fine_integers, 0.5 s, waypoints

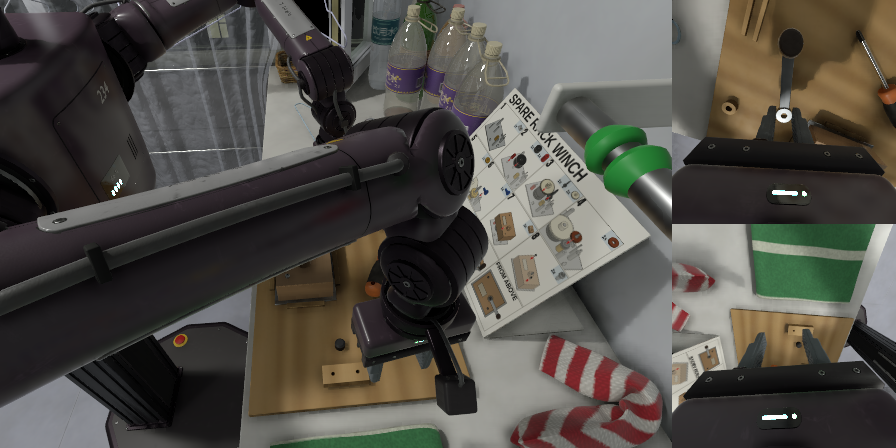R 502 -282 195, 0 0 -100, -98 -17 0, 52. L 460 155 71, 0 -1 -100, 34 -94 0, 22. Base. Camera 411 -460 626, 6 69 -72, 100 -9 0
50191,-28199,19458,-24050,20187,32,5204,45953,15462,7137,30894,5432,-50,2172,0,0,0

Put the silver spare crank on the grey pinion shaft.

50174,-28280,19433,-24064,20179,12,5204,43221,8822,12211,30806,-5995,-80,0,-4,-1,-3
